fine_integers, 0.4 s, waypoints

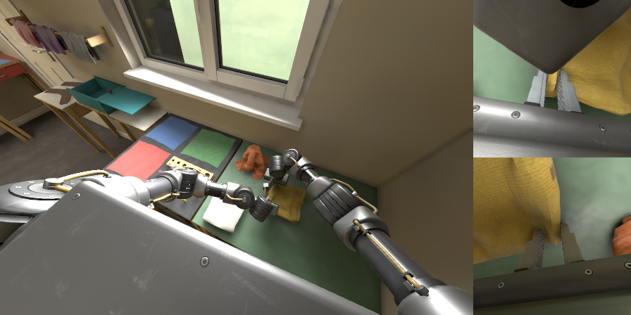R 565 -19 21, 16 -13 -98, 7 99 -12, 25. L 443 -10 23, 49 -15 -86, -8 -99 12, 16. Base. Head 22 53. Camera 118 29 787, 56 22 -80, 38 -93 0
56484,-1949,2133,884,29652,-1903,2468,44267,-1043,2261,28988,-667,7738,1636,0,0,0,3844,9254

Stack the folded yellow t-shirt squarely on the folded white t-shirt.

56424,-2274,2103,892,29662,-1897,1429,44194,-1305,2161,29008,-689,7710,1588,0,0,5,3820,9254
